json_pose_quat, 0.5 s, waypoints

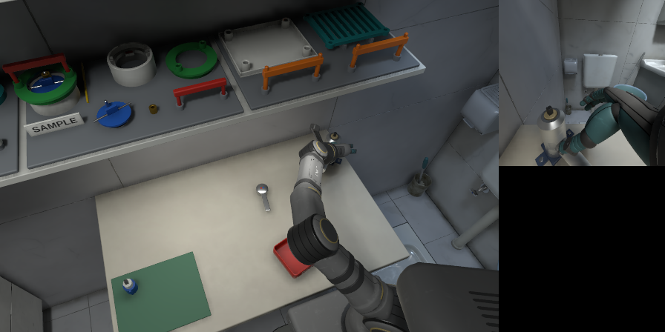R 574 -157 135, 62 -26 -74, -39 -92 0, 70, tips 13 -2 105, 18 80 105, 4 80 105. Base. Camera -10 374 1053, 54 -21 -81, -34 -94 1
{"arm": {"position": [0.574, -0.157, 0.135], "rotation": [0.072, 0.916, -0.183, 0.351], "gripper": 0.070, "thumb": [0.013, -0.002, 0.105], "index": [0.018, 0.080, 0.105], "middle": [0.004, 0.080, 0.105]}, "base": [0.000, 0.000, 0.000]}

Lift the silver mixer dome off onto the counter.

{"arm": {"position": [0.606, -0.172, 0.116], "rotation": [0.069, 0.915, -0.185, 0.353], "thumb": [0.013, -0.002, 0.104], "index": [0.018, 0.079, 0.105], "middle": [0.004, 0.079, 0.105]}}
